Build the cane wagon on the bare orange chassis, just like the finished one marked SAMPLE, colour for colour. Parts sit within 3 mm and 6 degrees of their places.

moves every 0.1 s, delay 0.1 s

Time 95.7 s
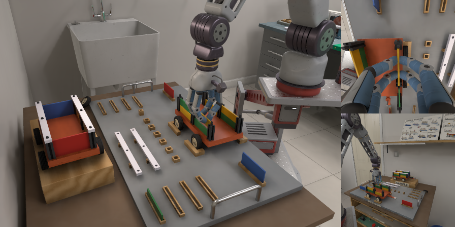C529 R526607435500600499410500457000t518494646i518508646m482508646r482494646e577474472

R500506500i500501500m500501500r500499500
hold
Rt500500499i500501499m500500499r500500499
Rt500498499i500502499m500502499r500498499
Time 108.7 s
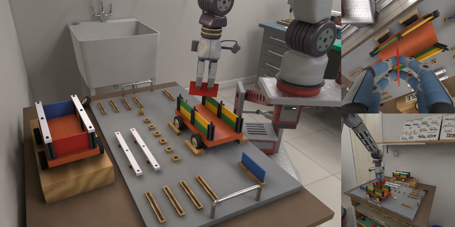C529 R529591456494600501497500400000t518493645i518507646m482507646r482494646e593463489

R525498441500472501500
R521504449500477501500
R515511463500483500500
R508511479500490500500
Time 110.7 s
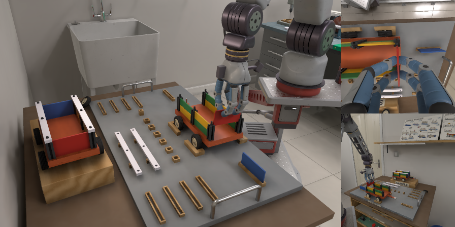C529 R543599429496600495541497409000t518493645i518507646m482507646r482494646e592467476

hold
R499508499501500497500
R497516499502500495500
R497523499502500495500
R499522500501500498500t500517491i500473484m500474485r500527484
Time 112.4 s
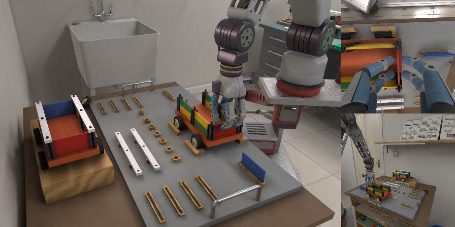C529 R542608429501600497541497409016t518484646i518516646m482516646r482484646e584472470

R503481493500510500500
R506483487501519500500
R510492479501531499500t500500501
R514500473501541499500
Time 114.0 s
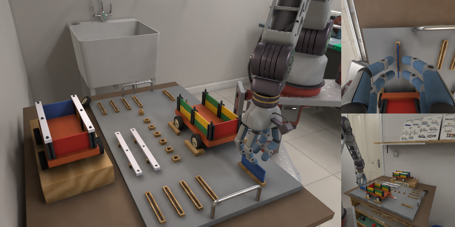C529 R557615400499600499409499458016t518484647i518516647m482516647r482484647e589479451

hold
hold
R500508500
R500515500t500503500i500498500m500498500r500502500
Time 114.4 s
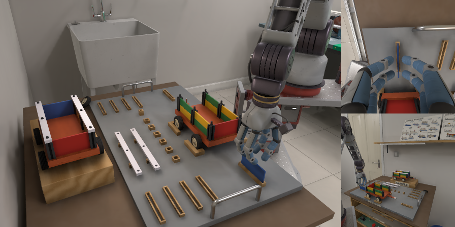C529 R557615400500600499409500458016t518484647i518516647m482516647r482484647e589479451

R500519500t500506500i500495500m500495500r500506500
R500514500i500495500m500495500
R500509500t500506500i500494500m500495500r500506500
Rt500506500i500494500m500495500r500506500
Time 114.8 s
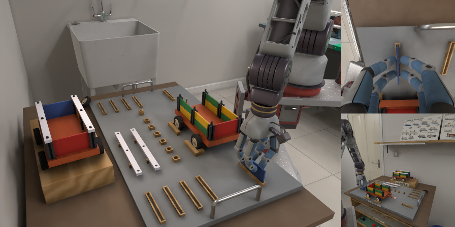C529 R557622400500600500409500458006t518490647i518512647m482512647r482489647e587483447

Rt500506500i500494500m500495500r500506500
Rt500501500i500499500m500497500
Rt500510495i500485493m500486493r500514493
R500496500t500519489i500472483m500473484r500526484
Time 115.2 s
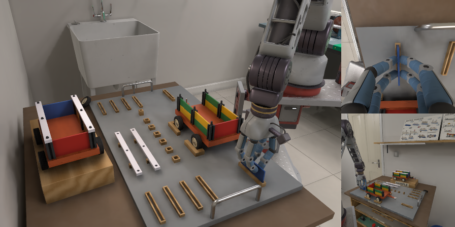C529 R557622400500600499409499458001t518492648i518510648m482510648r482493648e586483447

R500486500t500526483i500463475m500464475r500535475
R498471504500497500500t500525484m500465476
R495458510500493500500t500524485i500465476m500466477r500533477
R490452522500487501500
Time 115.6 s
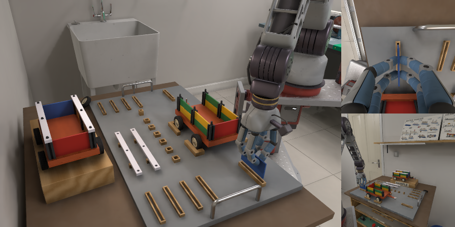C529 R556615401500600499411499455000t518495646i518508646m482508646r482494646e588480450

R485453533501481501500
R480460544501474501500
R477468550501470501500
R475477555502467501500
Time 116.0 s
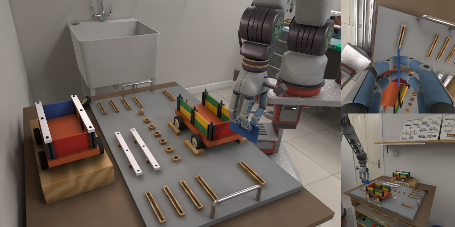C529 R550597415498600499427498431000t518495646i518508646m482508646r482494646e593470466

R474483557502466502500
R473489558502465502500
R473492559501465502500
R473497558501464502500
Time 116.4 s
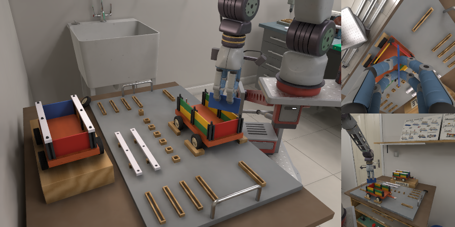C529 R539590437496600499466498406000t518495646i518508646m482508646r482494646e595464481

R473499559501464502500
R473502559502464502500
R473504557502466502500
R477506550502470502500
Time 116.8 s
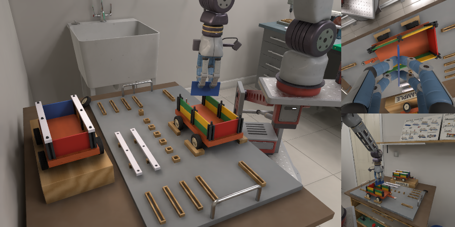C529 R528590460495600497515498401000t518495646i518508646m482508646r482494646e594463490

R482508538501477501500
R489507523501485501500
R494504510
hold
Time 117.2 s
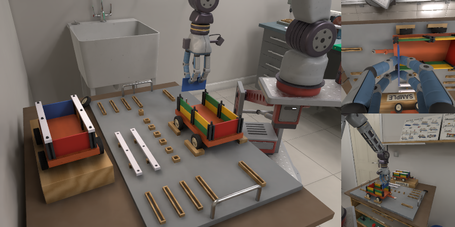C529 R521593474494600496542499409000t518495646i518508646m482508646r482494646e589464495

hold
hold
R500502501
R499505502500499500500
R499507502
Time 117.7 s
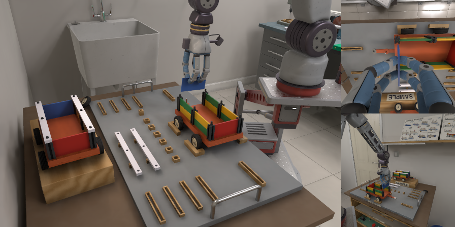C529 R521593474494600497543500410000t518495646i518508646m482508646r482494646e589464495

R500508501
R501508500
R502508501
R501508501500500499500
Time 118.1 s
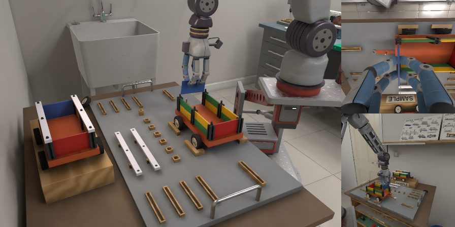C529 R521596474494600497543500410000t518495646i518508646m482508646r482494646e587465495

R500508500
R499506499501500499500
hold
R500500500500500500500
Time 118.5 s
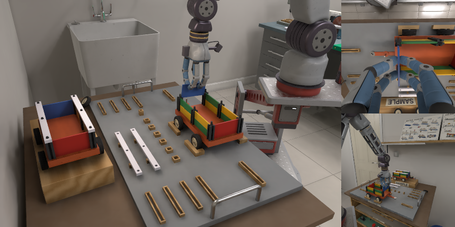C529 R521599475495600497543500410000t518495646i518508646m482508646r482494646e584466494

hold
hold
hold
R499507500501500497500
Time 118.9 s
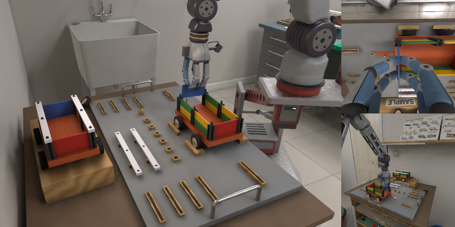C529 R521599475495600497543500410000t518495646i518508646m482508646r482494646e584466494

R497515499501500494500
R497523499501500495500
R499523500t500518490i500472483m500473484r500526484
R500519500t500506497i500490496m500490496r500510496
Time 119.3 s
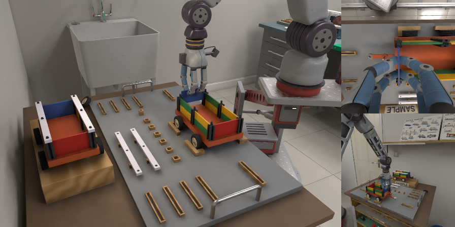C529 R520605474501600499543499410000t518495646i518508646m482508646r482494646e578469492

R500512500500500500500t500499500i500500501m500500501r500500501
Ri500501500m500501500r500499500
R500502500
Rt500500499i500500499m500500499r500500499
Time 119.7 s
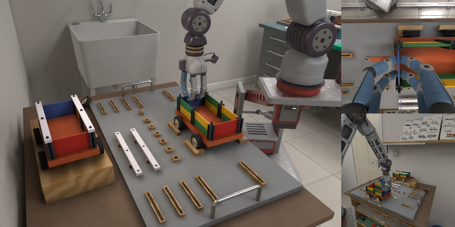C529 R520609474501600499543499410002t518492647i518510647m482510647r482492647e574471491

Rt500498499i500502499m500502499r500498499
R500500500t500492499i500507499m500507499r500492499
Rt500491500i500508500m500508500r500491500
R500493500t500494500i500505500m500505500r500494500
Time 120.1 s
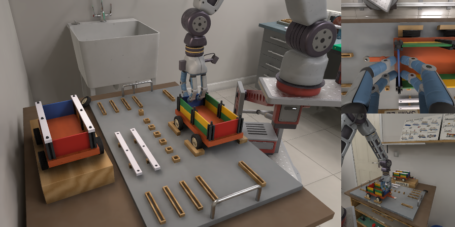C529 R520610474501600499543499410010t518488646i518513646m482513646r482489646e574471491

R499483499t500498501m500502501r500497501
R493474492500508500500t500496500i500503500m500503500r500496500
R484471480500518500500t500495500i500504500m500504500r500495500
R472479466500531500500t500496500
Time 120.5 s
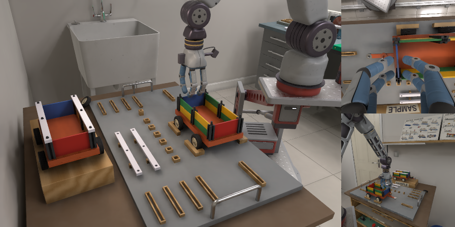C529 R519603472501600499537499407020t518482646i518518646m482518646r482483646e578469492

R463492455501542500500
R458508449501548499500
R457517448500549500500
R457524450500548500500
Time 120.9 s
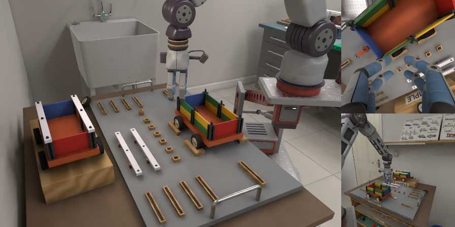C529 R504600454501600500481500402026t518479646i518521646m482521646r482479646e571474484

R459528451500547501500
R461532453499545501500
R463535455499542501500
R469534464499534501500
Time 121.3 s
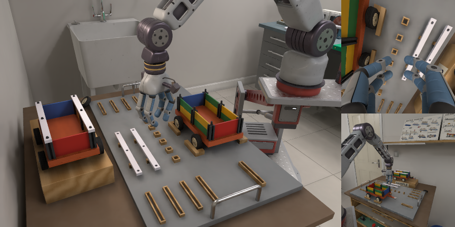C529 R489612435500600500426500433026t518479646i518521646m482521646r482479646e556489471

R479530475500524501500
R489520487499514501500
hold
R499502500
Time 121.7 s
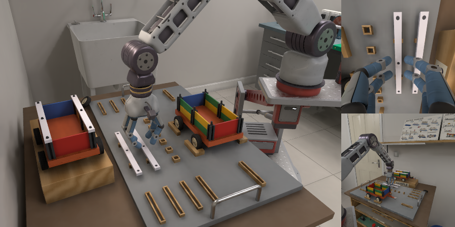C529 R481622425500600500409500458026t518479646i518521646m482521646r482479646e547503463

hold
hold
R500507500
R500514500t500501500i500499500m500499500r500501500
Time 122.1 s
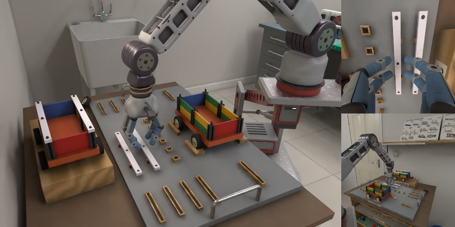C529 R481622425500600499409499458026t518479646i518521646m482521646r482479646e547503463

R500517500t500504500i500495500m500496500r500504500
R500513500m500492500
R500508500t500504500m500496500r500504500
Rt500504500i500495500m500496500r500504500
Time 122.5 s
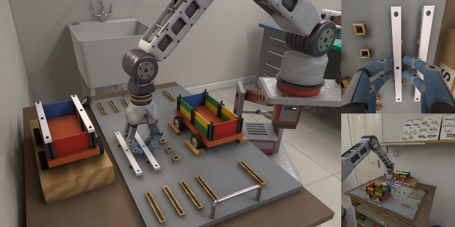C529 R481628425500600499409499458018t518483646i518517646m482516646r482482646e545506462

Rt500504500i500495500m500496500r500504500
Rt500504500r500505500
Rt500508497i500488495m500488495r500512495
R501494501t500517492i500475487m500475487r500525487
R503482502t500524487i500465479m500466479r500534479
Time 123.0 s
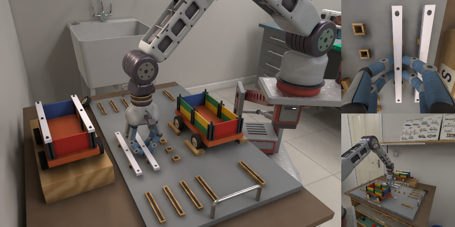C529 R481629425500600499409499458013t518486647i518514647m482514647r482486647e545506462

R512468506t500523487r500533480
R525458512i500467480
R540454519r500532481
R550458524
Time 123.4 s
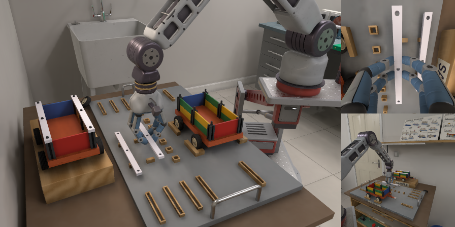C529 R486618428499600499409499458010t518488646i518513646m482513646r482487645e551497465

R556466527501500499500
R559472528
R562478529
R564482530
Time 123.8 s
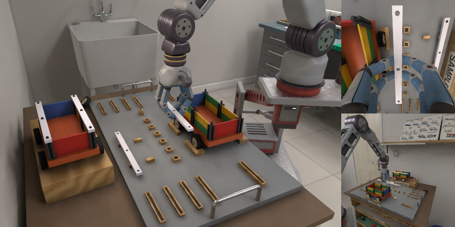C529 R507603438499600499409499458010t518488645i518513646m482513646r482487645e569478474

R564489531
R563495530
R554503526
R538512519
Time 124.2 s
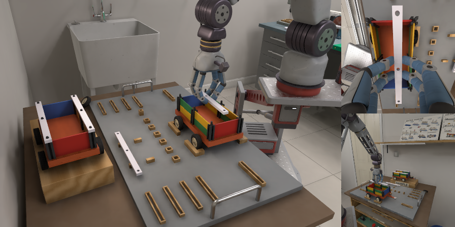C529 R532598451499600499409499458010t518488645i518513646m482513646r482487645e588466484

R521514511
R509509504
hold
hold
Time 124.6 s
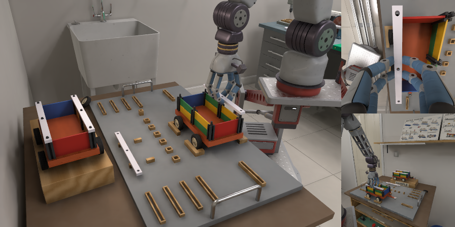C529 R543602457500600500409500458010t518488645i518513646m482513646r482487645e592464486

hold
R499502500499500500500
R499504499499499500500
R499507499499499500500
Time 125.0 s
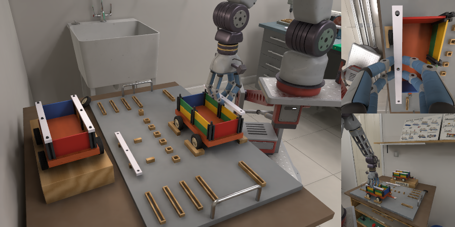C529 R543603457500600499409499458010t518488645i518513646m482513646r482487645e592464486

R500508499
R500508500
R500506500
R500504500
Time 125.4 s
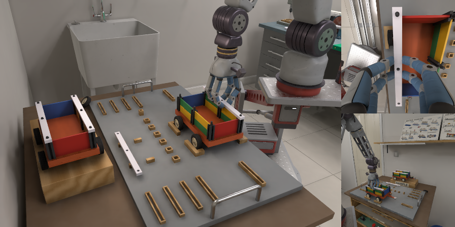C529 R543605456500600499410499457010t518488646i518513646m482512645r482487645e590465485

R500504500
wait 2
R500497500
R500491500
R500491500
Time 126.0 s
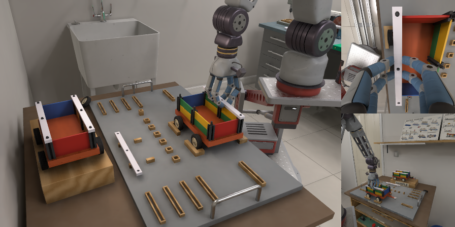C529 R543604456500600499410499457010t518488646i518513646m482513645r482487645e590465485

hold
hold
hold
R500501500499500500500
R500503500
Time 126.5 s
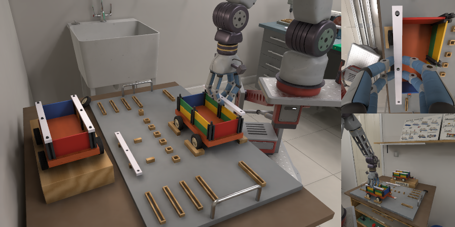C529 R543603456500600499410499457010t518488645i518513646m482513645r482487645e592464486

R500505500499500499500
R500507500
R500507500m500468482r500531483
R500507500
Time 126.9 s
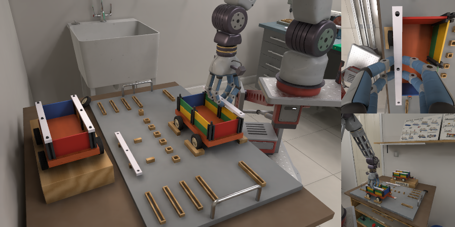C529 R543604456501600497410499457010t518488646i518513646m482512645r482487645e590465486

hold
R500504500499500500500
hold
hold
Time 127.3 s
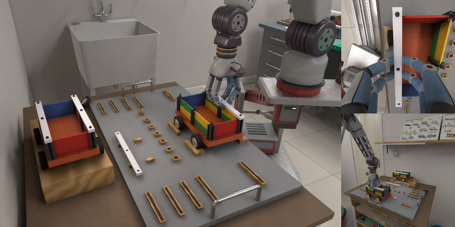C529 R543605456500600498410499457010t518488645i518513646m482512645r482487645e589465485

R500497500
R500491500
R500491500
hold
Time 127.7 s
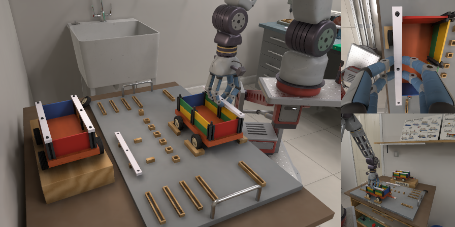C529 R543604457500600498410499457010t518488645i518513646m482513645r482487645e591465486

hold
hold
R500500500496499499500
R500500501492499499500i500466479m500468481
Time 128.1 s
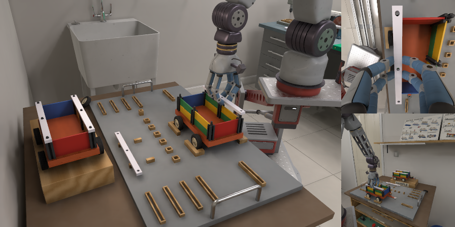C529 R543603457500600497410499457010t518488645i518513646m482513645r482487645e591464487

R500501501493499499500
R500503500
R500506499
R500508500
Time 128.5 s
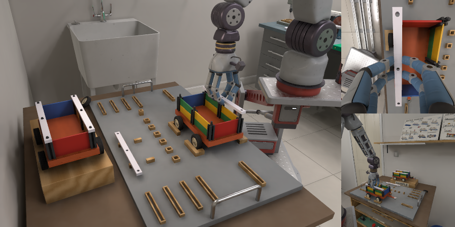C529 R543603456502599490410497456010t518487646i518513646m482512645r482487645e591464488

R500509500
R500508500m500469483
R500504500m500475486r500527484
Rt500517491i500476486m500476486r500526484
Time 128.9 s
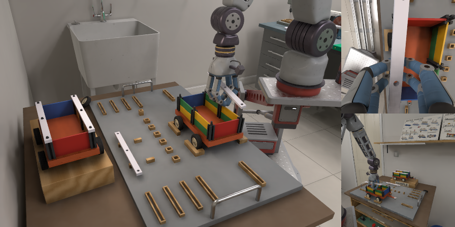C529 R542606456502599490410497456000t519494643i518503641m482504641r482494643e589465487

Rt500493504i500508505m500509505r500493504
Rt500496503i500504503m500505504r500498502
Rt500506498i500490496m500491498r500513495
Rt500499501i500502502m500507504r500500501
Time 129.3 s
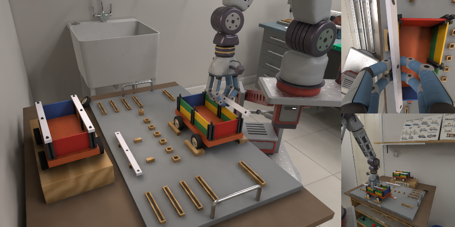C529 R543606456502599490410497456000t518490645i518506644m482504642r482491645e589465487

R500501500t500506498i500492497m500496500r500511496
R501499500t500511495i500485493m500489496r500518491
R500497500t500509497i500490495m500493498r500513494
R500495500t500505498i500493497m500496499r500509496
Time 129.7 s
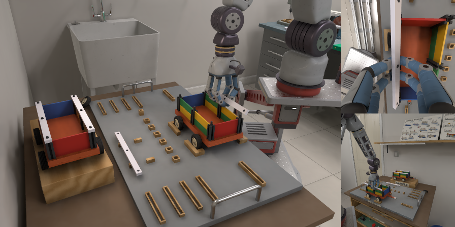C529 R543605456502599490410497456000t518493645i518504644m482504643r482493645e589465487

R500493500t500503499i500496499m500499500r500506497
R500492500t500501500i500501500m500501501r500503499
R500491500t500499500i500502500m500502501r500501499
R500492500i500502500m500502501r500500499
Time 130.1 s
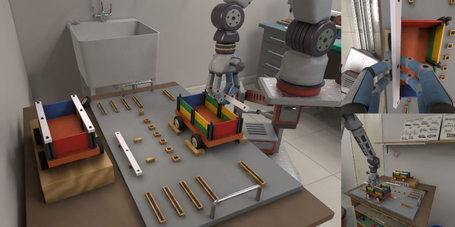C529 R543603456502599489410497456000t518492646i518505645m482506644r482493645e591464489

R500493500t500499500i500502501r500499500
R500495500t500499500i500502501m500502501r500498501
R500496500i500502501
hold
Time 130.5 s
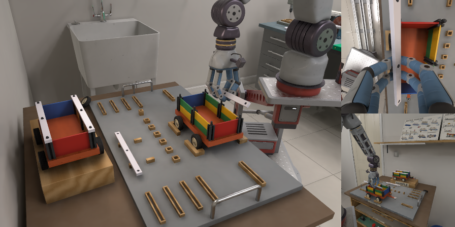C529 R543600457502599489410497456000t518491646i518508645m482508645r482492645e593463490

Rt500499500i500502500r500499500
Rm500501500
Rr500499500
hold
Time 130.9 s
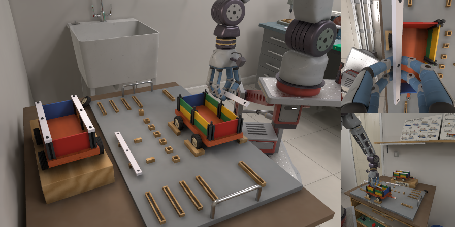C529 R543600456502599489410497456004t518490646i518509646m482509646r482491646e594463490

R498497500500497500500t500501500i500499500m500499500r500501500
R497495500500493500500t500503499i500496499m500497499r500503499
R495494501501488501500i500495498m500496498r500504498
R494495501501482501500i500497499m500498499r500503499
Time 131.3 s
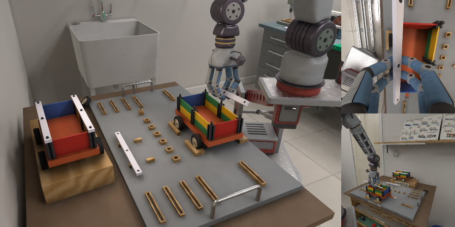C529 R542599456502599490412497452003t518491646i518509646m482509645r482491646e594463490

R491496501501476502500t500500501i500499500r500501500
R489498501501472502500t500499501i500501501m500501501r500499501
R489499501502468502500i500502501m500502501
R488500501502466502500t500499500r500498500
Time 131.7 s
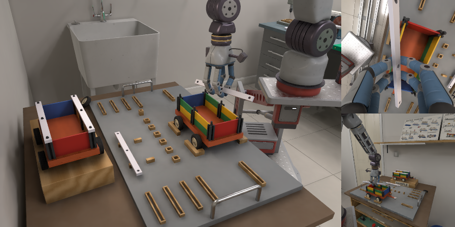C529 R539597457503600492431496428000t518491646i518507645m482507645r482492645e593463490

R487500501502464502500t500499500
R486500502501463502500t500499500i500501500
R486501502501463502500i500501500
R487501502501464502500
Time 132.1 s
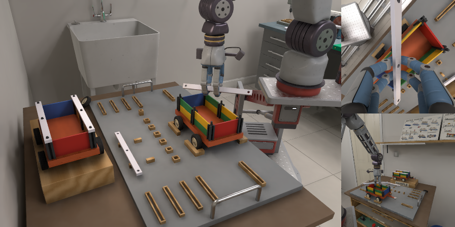C529 R534597457503600495474496404003t518490646i518509646m482509645r482491645e589465488

R488502501502467502500m500501500
R489502501502469503500
R490504501501473502500
R492505501501478502500
